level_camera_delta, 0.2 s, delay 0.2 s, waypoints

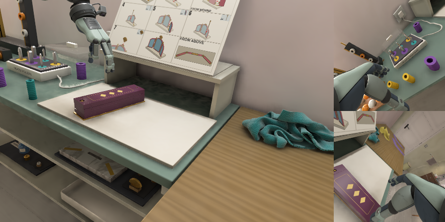R -165 181 634, -2 100 2, 72 3 -70, 81, tips 12 -8 104, 20 86 105, 5 86 105, -8 34 55. L -682 165 812, 0 100 0, -34 0 -94, 81, tips 13 10 103, 18 -89 104, 3 -89 105, -11 -90 102. Base. Camera 1096, 4 43 90, 100 -9 0

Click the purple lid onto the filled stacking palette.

done
